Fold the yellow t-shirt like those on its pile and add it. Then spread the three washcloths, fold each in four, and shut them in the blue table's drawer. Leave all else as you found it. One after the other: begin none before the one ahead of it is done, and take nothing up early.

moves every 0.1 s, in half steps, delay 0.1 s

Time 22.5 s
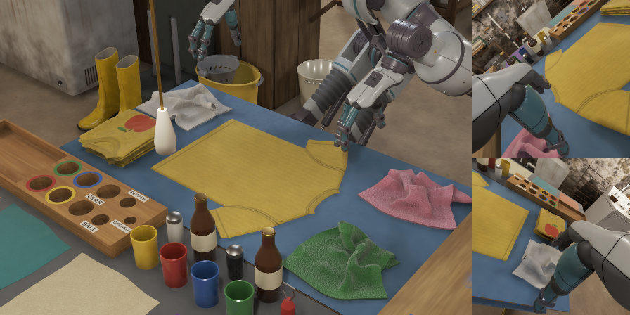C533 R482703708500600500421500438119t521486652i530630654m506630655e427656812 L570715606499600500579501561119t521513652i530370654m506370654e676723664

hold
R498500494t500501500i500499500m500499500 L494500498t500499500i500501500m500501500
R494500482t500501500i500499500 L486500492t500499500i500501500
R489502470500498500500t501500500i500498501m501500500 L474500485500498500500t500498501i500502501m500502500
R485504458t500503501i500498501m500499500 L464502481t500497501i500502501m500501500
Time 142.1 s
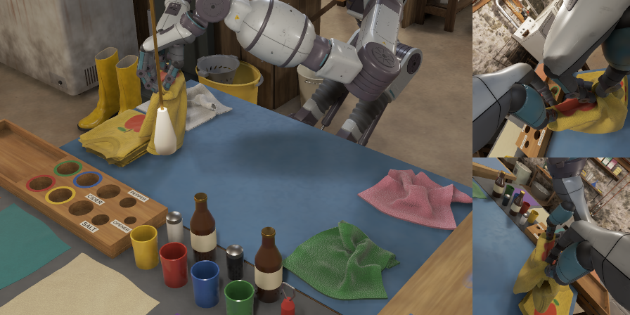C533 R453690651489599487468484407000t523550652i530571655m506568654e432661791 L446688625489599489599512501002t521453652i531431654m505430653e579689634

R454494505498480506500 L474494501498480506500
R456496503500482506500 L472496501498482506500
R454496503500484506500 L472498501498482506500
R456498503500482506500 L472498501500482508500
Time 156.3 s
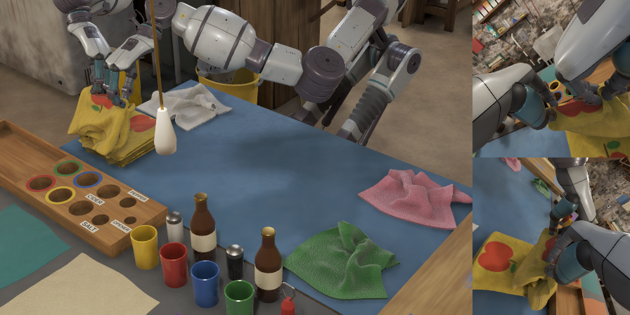C533 R402706655490598485556493418000t524551651i530571655m506568654e435676782 L420704635487598485556520580001t519453652i531433654m506430654e549697648

R514518512504498498500 L514518510504500496500
R512518512 L514516510
R510518512502500498500 L514518510502498498500
R512518514502500498500 L514518512502498498500
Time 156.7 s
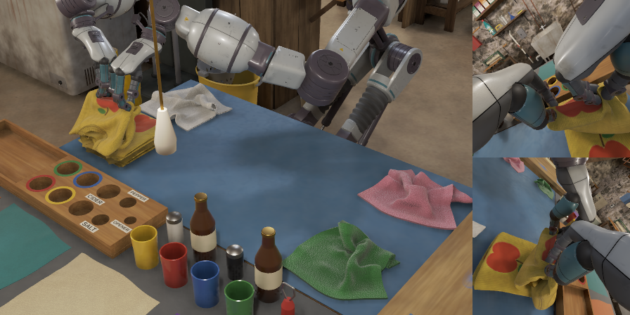C533 R405709658491599487557494418000t524551651i530571655m506568654e434678784 L422707637489598487556517581001t519453652i531433654m506430654e550699647

R512518514504498496500 L514518512504498496500
R512518514 L514518512
R512518512502500498500 L514518512502500498500
R510520514502500498500 L514518512502500498500
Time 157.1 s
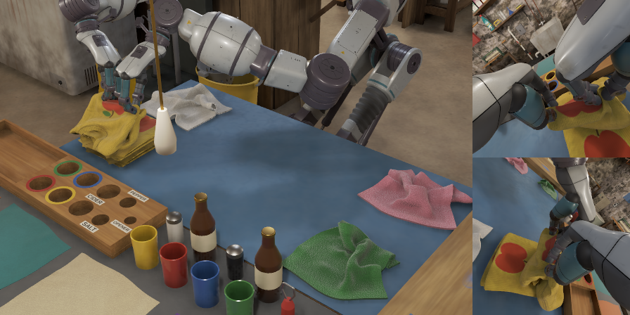C533 R408714661493599489557495418000t524551651i530571655m506568654e432682788 L425712640490599489556515582001t519453652i531433654m506430654e552703647

R510520514504500498500 L512518514502500498500
R512518514504500498500e494502514 L512520514504500496500
R510518514 L512518512
R510516516502500498500 L512516512502500498500
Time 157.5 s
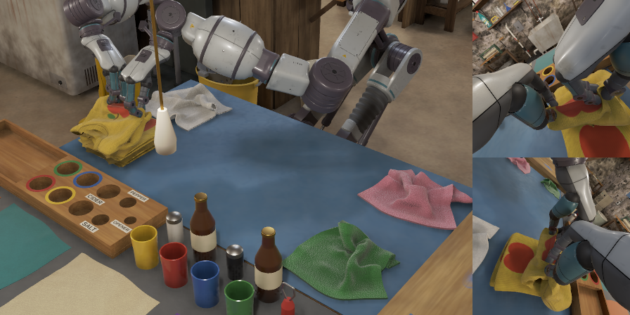C533 R410718664494599491557496418000t524551651i530571655m506568654e431683792 L428716643492599491556512582001t519453652i531433654m506430654e553705647

R510518516502500496500 L512518514502500498500
R510518514 L512518514502500496500
R510518514502500498500 L510518512502500496500
R508516514504500498500 L510516512502500498500e506502498
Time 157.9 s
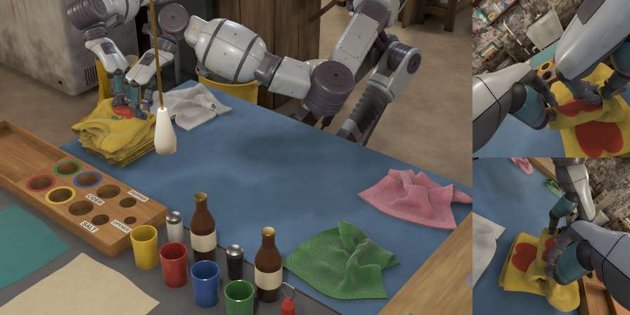C533 R413722667496600492557496418000t524551651i530571655m506568654e430686795 L430720646494599492556510582001t519453652i531433654m506430654e554708647

R506512512 L508512510502500498500
R506508508 L506506506
R502506504 L504504502502500500500
R500502502
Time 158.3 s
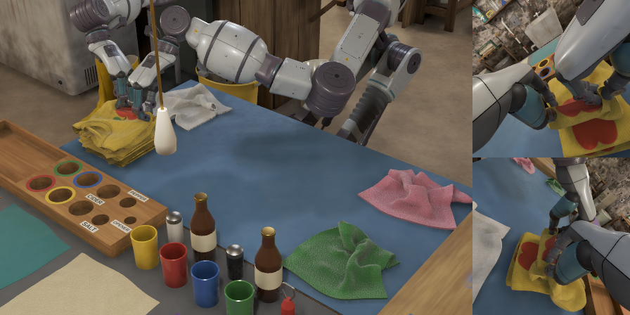C533 R414723668496600493557496418000t524551651i530571655m506568654e430687797 L431721648494600493556509582001t519453652i531433654m506430654e555708647

hold
hold
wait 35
R502504502 L502502502
R504506506502500498500 L506506504500500498500
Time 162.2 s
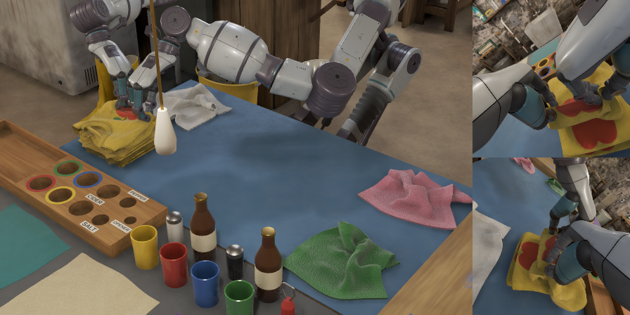C533 R414724669496600493557496418000t524551651i530571655m506568654e430687797 L431722648494600494556509582001t519453652i531433654m506430654e556708647

R506512510 L508512506
R508514510 L510514508502500498500
R508518512502500498500 L510516510
R508518512 L510516510502502498500
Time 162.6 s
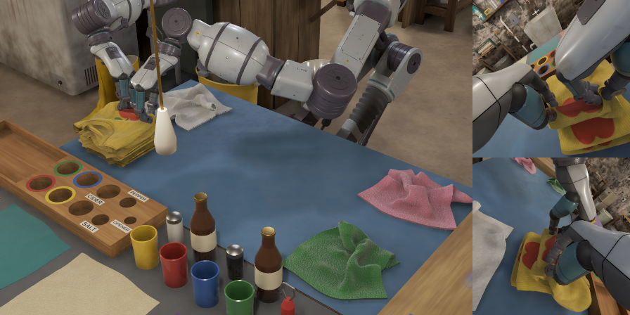C533 R415726670497600494557497418000t524551651i530571655m506568654e429689799 L433724650495600494556507582001t519453652i531433654m506430654e557710647

R508518512502500498500 L510518510
R508518512502500498500 L510518510502500498500
R508518510502498498500 L508518510
R508520510504498498500 L508520508502500496500
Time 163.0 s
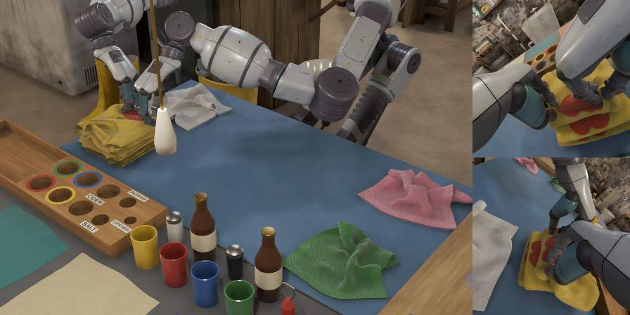C533 R417730673499600495557497418000t524551651i530571655m506568654e429692801 L435728652496600496557506582001t519453652i531433654m506430654e558713647

R506522510504500498500e498504506 L508520508504500496500
R504522508504500498500e500506506 L506520508
R504520508e500508506 L504518506502500498500
R504522508504500498500e500506504 L504518506502500496500t505477491
